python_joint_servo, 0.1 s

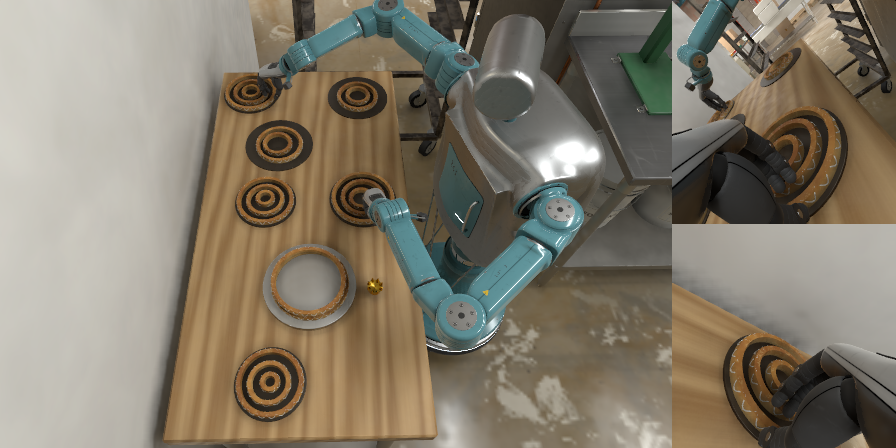R joints 109 79 -111 91 51 -59 72, 534 -581 919, 6 -6 -100, 71 -70 9, 23, tips 15 28 125, 21 66 126, 4 65 125. L joints 89 31 -89 120 81 -48 -2, 371 -26 921, 0 -9 -100, 0 100 -9, 23, tips 15 -28 124, 21 -66 125, 4 -66 125. Torso joints 260. Base. Camera 679 612 1976, -16 -51 -84, -96 29 1
right.servo_j([1.905, 1.377, -1.946, 1.582, 0.892, -1.023, 1.254])
right.gripper.move(0.023)
right.move_thumb(0.015, 0.028, 0.125)
right.move_index(0.021, 0.066, 0.126)
right.move_middle(0.004, 0.065, 0.125)
left.servo_j([1.562, 0.547, -1.561, 2.089, 1.421, -0.840, -0.036])
left.gripper.move(0.023)
left.move_thumb(0.015, -0.028, 0.124)
left.move_index(0.021, -0.066, 0.125)
left.move_middle(0.004, -0.066, 0.125)
torso.move(0.260)
base.move(0.000, 0.000, 0.000)

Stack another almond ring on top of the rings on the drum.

right.gripper.move(0.022)
right.move_thumb(0.014, 0.028, 0.125)
right.move_index(0.021, 0.065, 0.125)
left.servo_j([1.544, 0.547, -1.572, 2.082, 1.401, -0.829, -0.042])
left.move_thumb(0.015, -0.027, 0.124)
left.move_index(0.021, -0.065, 0.125)
